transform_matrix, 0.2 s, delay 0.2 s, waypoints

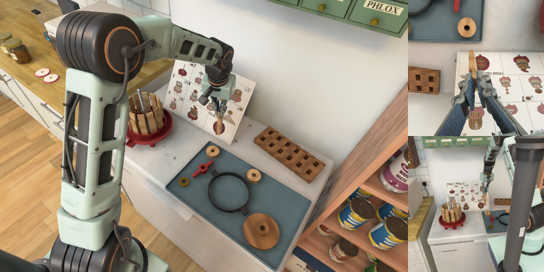R 607 33 196, 24 4 -97, -17 99 0, 6. Base. Camera 27 -236 815, 55 32 -77, 51 -86 1
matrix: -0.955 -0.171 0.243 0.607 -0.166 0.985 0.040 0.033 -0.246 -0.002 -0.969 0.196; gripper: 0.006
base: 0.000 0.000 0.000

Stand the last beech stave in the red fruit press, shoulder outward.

matrix: -0.907 -0.353 0.230 0.579 -0.342 0.935 0.089 0.143 -0.247 0.002 -0.969 0.203; gripper: 0.000
base: 0.000 0.001 0.000
